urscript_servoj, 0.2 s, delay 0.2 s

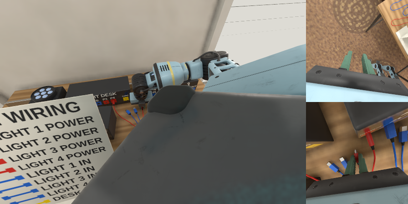R joints 70 71 -68 112 -122 78 -87, 434 -417 23, 14 -16 -98, -76 -65 0, 11. L joints 86 125 -52 118 111 -76 -1, 288 570 331, 34 0 -94, -1 -100 0, 30. Torso joints 436. Base. Head -58 48. Camera 140 -67 565, 36 -57 -74, -85 -53 0
servoj([1.2193, 1.2323, -1.1876, 1.9519, -2.1377, 1.3530, -1.5178]) # right
rq_move(230) # right
servoj([1.4984, 2.1777, -0.9024, 2.0601, 1.9327, -1.3178, -0.0164]) # left
rq_move(185) # left
set_torso([0.436])
set_base([0.000, 0.000, 0.0000])
set_head([-1.0107, 0.8376])

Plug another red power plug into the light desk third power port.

servoj([1.3538, 1.1451, -1.1213, 1.9584, -2.0559, 1.5494, -1.5388]) # right
rq_move(255) # right
servoj([1.4976, 2.1769, -0.9019, 2.0599, 1.9319, -1.3179, -0.0156]) # left
set_base([0.000, 0.000, -0.0001])
